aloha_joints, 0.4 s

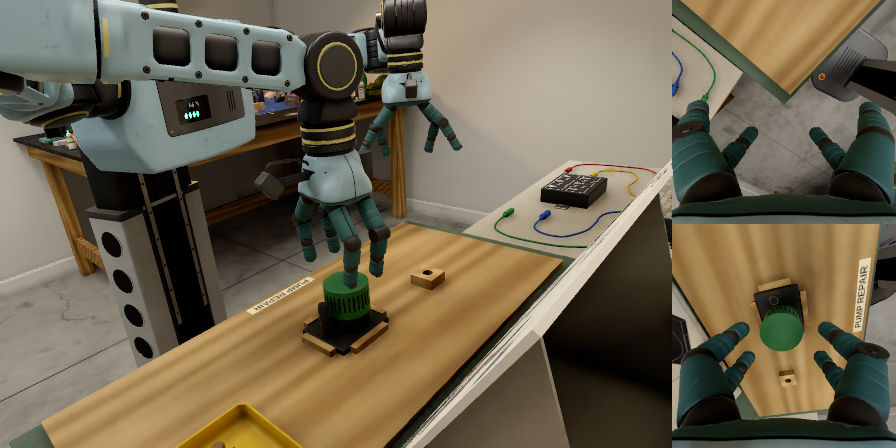R joints 107 47 -112 107 -82 78 86, 458 -180 105, 0 0 -100, -88 47 0, 71, tips 19 -43 130, 19 43 131, -19 43 131, -19 -43 131. L joints 84 46 -75 113 -90 101 -89, 428 153 158, 0 -1 -100, -91 -42 0, 112, tips 19 83 123, 19 -82 123, -19 -39 131, -19 38 131. Torso joints 666. Base. Camera 702 -605 346, -47 80 -37, 88 46 -10
[1.469, 0.811, -1.315, 1.973, -1.563, 1.760, -1.555, 1.00, 0.019, 0.083, 0.123, 0.019, -0.082, 0.123, -0.019, -0.039, 0.131, -0.019, 0.038, 0.131, 1.867, 0.812, -1.947, 1.874, -1.425, 1.362, 1.498, 0.63, 0.019, -0.043, 0.130, 0.019, 0.043, 0.131, -0.019, 0.043, 0.131, -0.019, -0.043, 0.131, 0.666, 0.000, 0.000, 0.000]

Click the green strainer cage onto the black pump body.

[1.468, 0.810, -1.316, 1.971, -1.565, 1.759, -1.556, 1.00, 0.019, 0.082, 0.123, 0.019, -0.082, 0.123, -0.019, -0.038, 0.131, -0.019, 0.038, 0.131, 2.028, 0.866, -1.879, 2.028, -1.289, 1.491, 1.592, 0.63, 0.019, -0.043, 0.131, 0.019, 0.043, 0.131, -0.019, 0.043, 0.131, -0.019, -0.043, 0.131, 0.667, 0.000, 0.000, 0.000]
